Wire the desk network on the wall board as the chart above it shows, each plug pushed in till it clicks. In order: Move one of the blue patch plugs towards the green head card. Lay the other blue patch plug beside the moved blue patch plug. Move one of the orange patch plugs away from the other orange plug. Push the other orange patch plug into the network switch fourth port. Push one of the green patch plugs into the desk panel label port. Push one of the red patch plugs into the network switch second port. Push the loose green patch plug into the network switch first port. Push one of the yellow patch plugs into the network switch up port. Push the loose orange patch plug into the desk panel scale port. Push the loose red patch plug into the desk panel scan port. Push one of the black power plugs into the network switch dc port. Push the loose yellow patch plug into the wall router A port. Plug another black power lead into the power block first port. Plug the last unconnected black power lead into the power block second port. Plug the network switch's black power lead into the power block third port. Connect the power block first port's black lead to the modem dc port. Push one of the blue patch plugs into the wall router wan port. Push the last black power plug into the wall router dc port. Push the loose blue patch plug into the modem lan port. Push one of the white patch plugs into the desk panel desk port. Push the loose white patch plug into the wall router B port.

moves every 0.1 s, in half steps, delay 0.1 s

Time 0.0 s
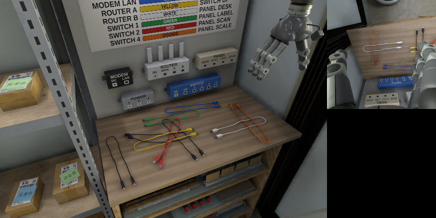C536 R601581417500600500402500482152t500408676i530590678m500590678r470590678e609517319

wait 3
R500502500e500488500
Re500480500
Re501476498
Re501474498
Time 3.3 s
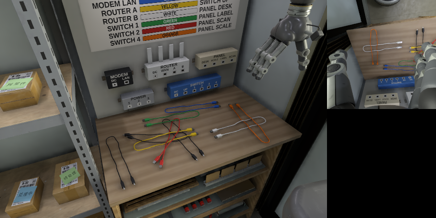C536 R601581417500600500402500482152t500408676i530599674m500590678r470599674e609480324

Ri500518487r500518487
hold
hold
Ri500505496r500505496
R505502497500498500500t500509500i500504497m500492500r500504496
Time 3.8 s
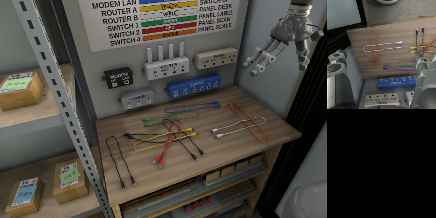C536 R601581417500600500402500482152t500407676i530621660m500590678r470621660e609480324

R513510493502496501500t500512500m500488500r500503497
R528522486503492503500t500511500m500489500
R541536477505484504500t500509499m500490499
R555548471507480504500t500508499m500489499
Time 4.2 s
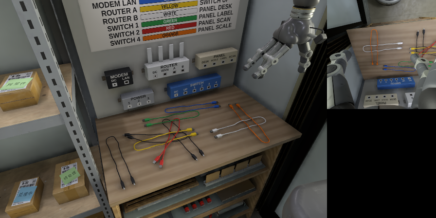C536 R604583416499600501402499478137t500418677i530624658m500579679r470624657e610480322

R565556466507478504500t500507500m500489500
R568560463506474506500t500506500m500488500
R571564461506474506500t500507500m500488500
R568560465506476506500t500507500m500488500
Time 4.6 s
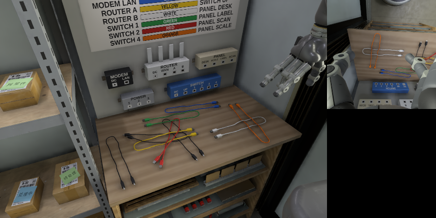C536 R617596408495600505408497461116t500426676i530623658m500566678r470624657e612479319

R558550470506480506500t500508499m500488500
R545538476505484506500t500508500m500488499
R531526482503490503500t500509500m500488494
R516516490502494501500t500510500m500488488
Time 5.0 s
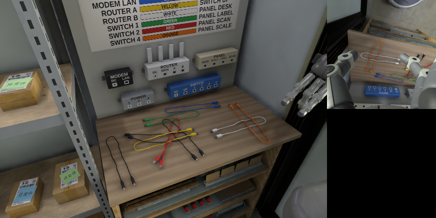C536 R630607402488599508416495446093t500435676i530623658m500551678r470624657e617479320

Rt500510500m500487484
R500500500t500510500m500489488
Rt500509499m500489494
Rt500511492m500490498
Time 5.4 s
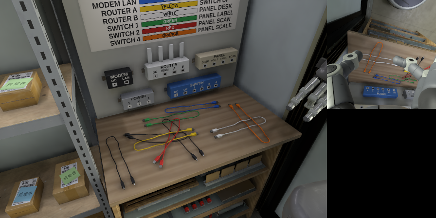C536 R632609400488599509417495444065t500445676i530623658m500534662r470624657e617480320

Rt500512487m500494499
Rt500512484m500494499 B500500502
Rt500512488m500495500 B501500511
Rt500509493m500496500 B503500526
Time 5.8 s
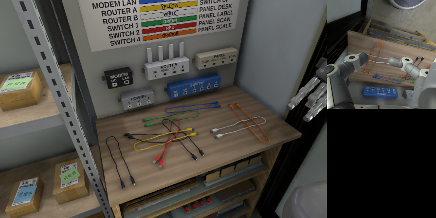C536 R632609400488599509417495444041t500460665i530623658m500525660r470624657e617480320

R497500501t500507497 B505500541
R496500501t500506500 B507500553
Rt500505501 B508500562
Rt500502501m500499500 B508500567
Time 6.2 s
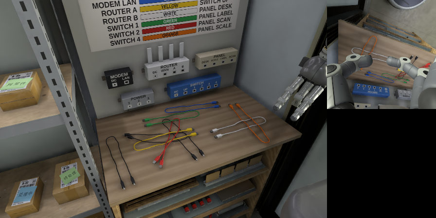C536 R617609404487599507425495435028t500470657i530623658m500521660r470624657e612480323

Rt500505499i500499500m500492497r500497503 B508501569
Rt500504500i500501499m500500501r500501500 B508501565
Rt500505499i500501499m500495498r500498502 B507500557
R500500500t500502500m500504501r500501499 B505500547
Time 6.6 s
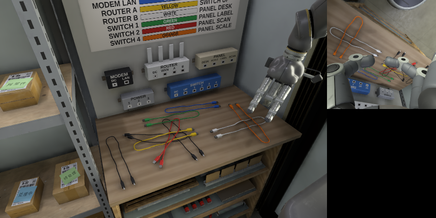C536 R590609406486599504440495420019t500475657i530620661m500517659r470624658e603480325

Ri500505496 B504500534
R503500499 B502500518
Ri500503497m500502501r500502498 B505500504
R504500501 B516500498
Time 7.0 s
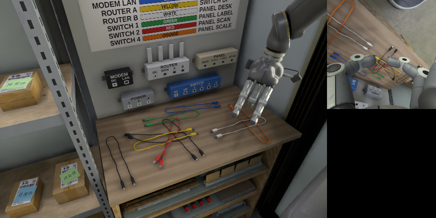C536 R577609405486599503449495414020t500477657i530624658m500520659r470623659e598480326

B531500497
Rr500503497 B543500497
B549500497
B548500497
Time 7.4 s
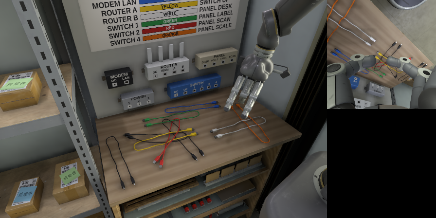C536 R571609415485599503448495415021t500477657i530625657m500521660r470622659e591480336

B540500497
B526500498
hold
hold
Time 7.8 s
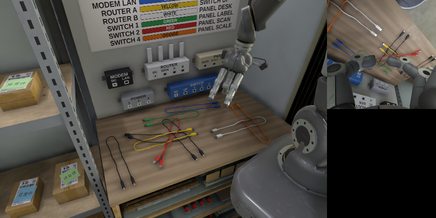C536 R561610430485599503447495415021t500477657i530625657m500521660r470623659e581480351

hold
hold
hold
hold
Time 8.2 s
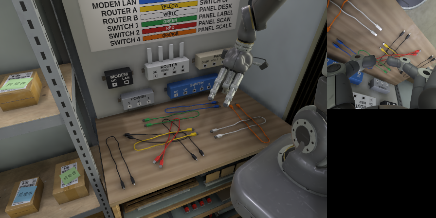C536 R561609430485599503447495415021t500477657i530625657m500521660r470623659e581480350

hold
hold
R499502502t500499501m500501500
R501508511500498500500t500497501m500503500
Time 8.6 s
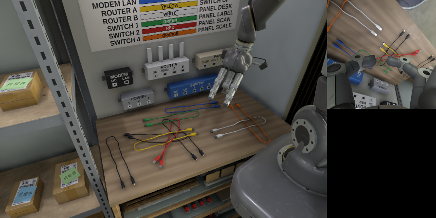C536 R561609430485599503447495415021t500477657i530625657m500521660r470623659e581480351

R503518524500496500500
R503534543499492497500
R504548560499488497500
R505560573501486498500t500499500
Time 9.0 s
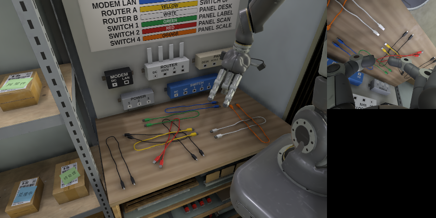C536 R562613435486599502450495413026t500474658i530625657m500523660r470623659e581482358

R507566580501486498500e516550597
R507566584501484498500e535558597
R507566584503484497500e542566593
R507568584503486497500e546572588
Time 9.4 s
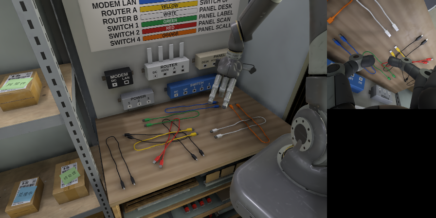C536 R563628452488599499461494408027t500474658i530625657m500524660r470623659e584493380

R505566583503486499500e548580582
R507564584503484499500e541586576
R508564582503486497500e527586567
R505562577503486497500e521588561
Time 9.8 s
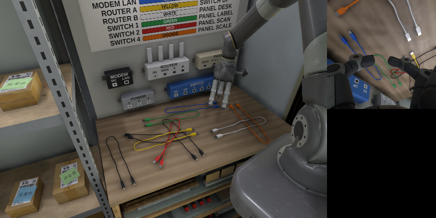C536 R565643471490599497473495404027t500474658i530625657m500524660r470623659e594512399

R504560575503486499500e509586553
R506552567503488499500e495576542
R505544556503490497500e492566533
R502530540503494497500e497550522
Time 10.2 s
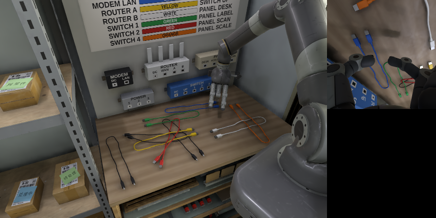C536 R566656487491600496483495402027t500474658i530625657m500524660r470623659e596531411

R502518526503496499500e502532513
R502508513
hold
hold
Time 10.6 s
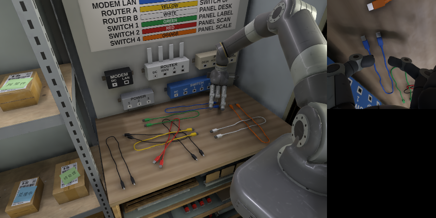C536 R567661494493600497486496401027t500474658i530625657m500524660r470622659e595540415

hold
R504510499t500499500m500501500
R509524499500504500500
R514538496500506500500
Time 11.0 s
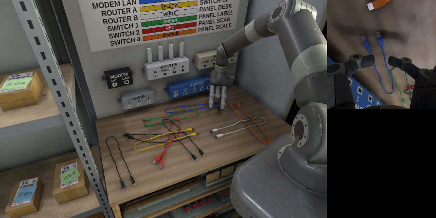C536 R567662493493600497486496401027t500474658i530625657m500524660r470622659e595540415

R514546496502506501500
R512542495502506501500
R507528498
R503512499
